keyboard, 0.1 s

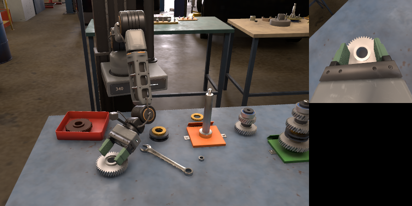R -147 584 723, -56 44 -70, -78 -1 63, 65. Base. Camera 636, 0 47 88, 100 0 0

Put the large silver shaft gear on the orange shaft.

> a1 f1
